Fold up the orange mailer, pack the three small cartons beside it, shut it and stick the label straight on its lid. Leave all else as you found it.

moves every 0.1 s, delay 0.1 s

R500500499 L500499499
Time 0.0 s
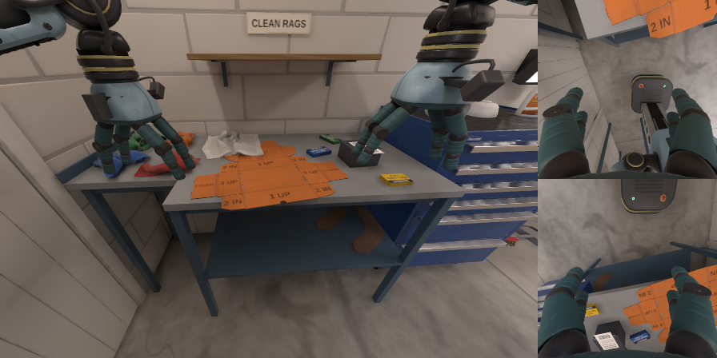C533 R557532320500600500401500514112t519434631i519566631m481566631r481434631e585500252 L446538321500600500599500486112t519566631i519434631m481434631r481566631e399511268 E508533

R500498499 L500498499
R500494499e500495501 L500494499e501494501
R501487499e500488501 L501488499e500487501
R501481498e500480500 L501481498e500480501
R501475498e499477501 L501475498e501476501
R500470499e498476502 L500469499e502474501
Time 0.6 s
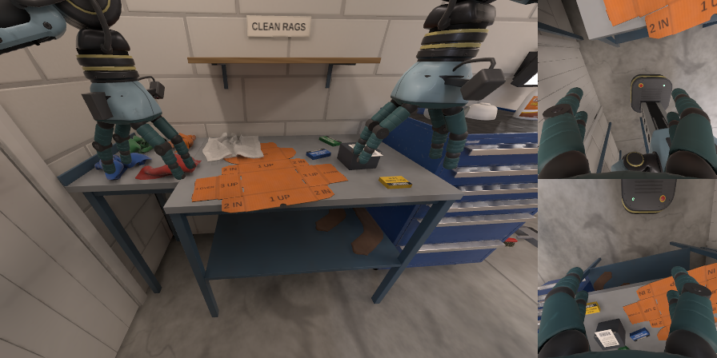C533 R557532320500600499401500514112t519434631i519566631m481566631r481434631e585500252 L446537321500600500599500486112t519566631i519434631m481434631r481566631e399511268 E508533

R500470499e498475502 L500469499e503473501
R500473499e499475501 L500473499e501474501
R500473499e499475501 L500473499e501474501
R500473499e499475501 L500473499e501474501
R500474499e499475501 L501473499e501474501
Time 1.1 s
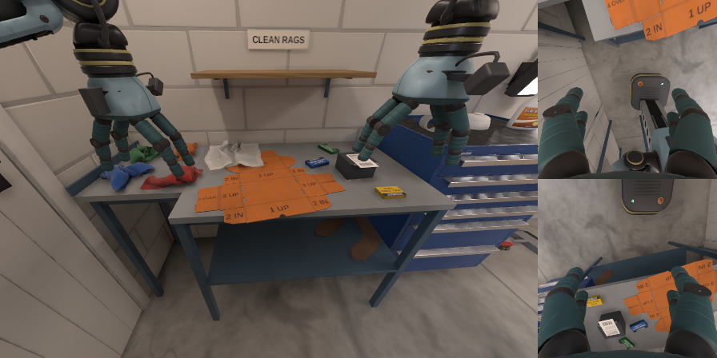C533 R557530320500600500401500514112t519434631i519566631m481566631r481434631e584500252 L446536321500600500599500486112t519566631i519434631m481434631r481566631e400510268 E508533

R500476499e500475500 L501476499e500475501
R500474498e500475501 L500475499e500475501
R501474498e500475501 L500474499e500475500
R501474499e500475501 L500474498e501475500
R501476499e500475501 L501475498e500475500
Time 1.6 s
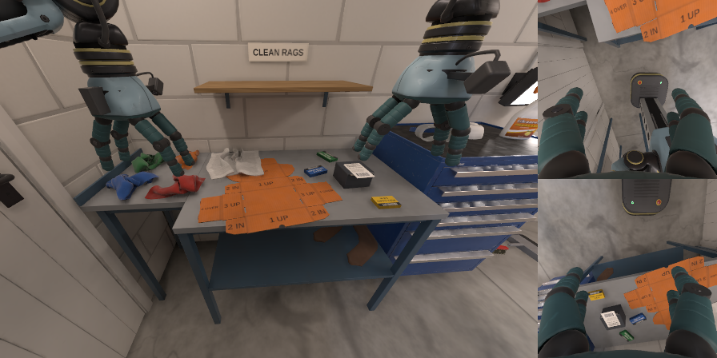C533 R557530319500600500401500514112t519434631i519566631m481566631r481434631e584500252 L446536321500600500599500486112t519566631i519434631m481434631r481566631e400510268 E508533

R500476499e500475501 L501475499e500475501
R500475499e500475501 L500475499e501475501
R500475499e500475501 L500475499e500475501
R500475498e500475501 L500475498e500475500
R500478498e501476500 L501478498e499476500
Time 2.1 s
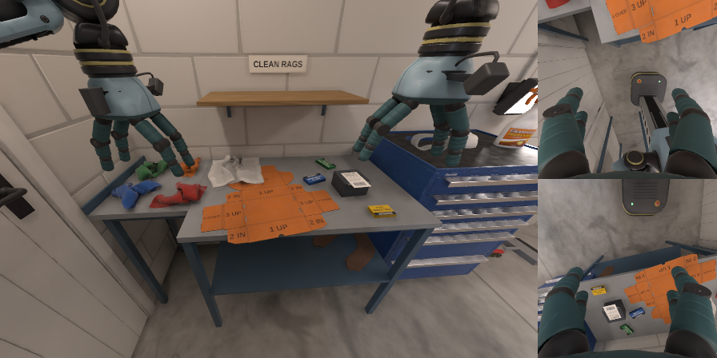C533 R557530320500600500401500514112t519434631i519566631m481566631r481434631e584500252 L446536321500600500599500486112t519566631i519434631m481434631r481566631e400510268 E508533

R501483498e502479500 L501483499e499479500
R501490499e502486500 L500490499e499487501
R501495499 L500495499
hold
hold
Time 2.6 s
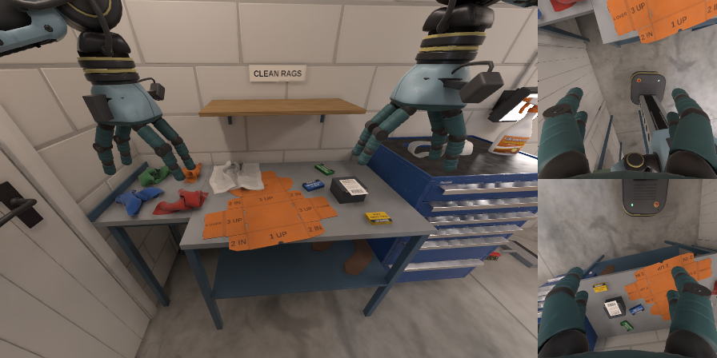C533 R557532320500600500401500514112t519434631i519566631m481566631r481434631e585500252 L446538321500600500599500486112t519566631i519434631m481434631r481566631e399511268 E508533

hold
E498502
E486518
E467544
E451567
E448571
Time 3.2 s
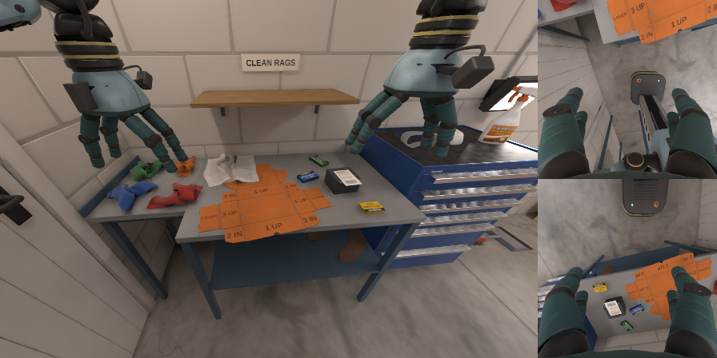C537 R552531323500600500400500509112t519434631i519566631m481566631r481434631e583498257 L441536318500600500600500491112t519566631i519434631m481434631r481566631e397509263 E505537

E461553
hold
hold
hold
hold
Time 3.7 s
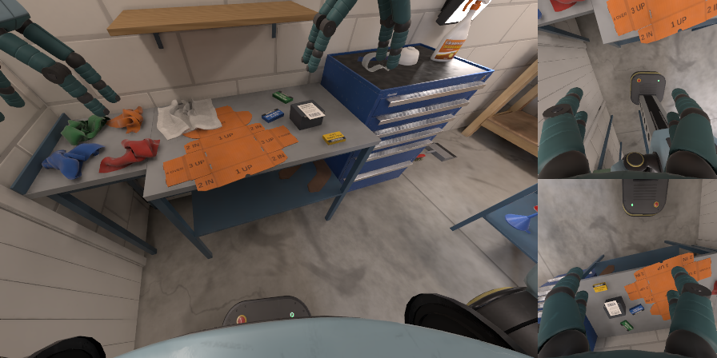C552 R532525335500600500401500489112t519434631i519566631m481566631r481434631e576493276 L425531309500600500599500510112t519566631i519434631m481434631r481566631e392504246 E494552

hold
hold
R501511508503499501500t500503500i500497500m500497500r500503500e507508507 L503511506502499500500t500497500i500504500m500504500r500496500e497507507
R502523517506498501500t500511500i500489500m500489500r500511500e515515514 L506523514503498501500t500489500i500511500m500511500r500489500e495511512
R503531523508497502500t500504501i500494502m500494502r500506502e520521518 L507531520504497501500t500496501i500506502m500506502r500494502e493516516
R503532525509497502500t500511503i500481504m500481504r500519504e518519516 L508532522505496501500t500488503i500519504m500519504r500481504e494514516
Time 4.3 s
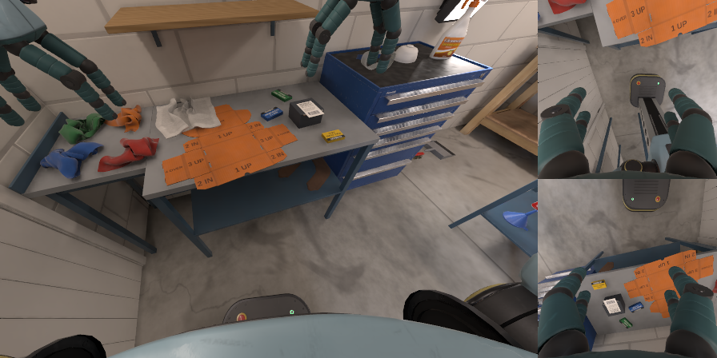C552 R532530339500600504401500487103t519441632i519560632m481560632r481440632e578495279 L426536312500600502599500512103t519559631i519440631m481440631r481560631e391506248 E494552

R503532524509497502500t500505499i500493499m500493499r500507499 L508532521505496501500t500492499i500508499m500507499r500492499
R502531522509497502500t500502500i500500499m500500499r500500499 L507531519505497501500t500497500i500504500m500504500r500496500
R502531522509497502500t500508500i500488500m500488500r500512500 L507532519505497501500t500490500i500515500m500515500r500485500
R503531523509497502500t500505499i500497498m500497498r500503498 L507532520505497501500t500495499i500502498m500503498r500498498
R503532524509497502500t500508498i500494498m500494498r500506498 L507533521505497501500t500493499i500505498m500505498r500495498
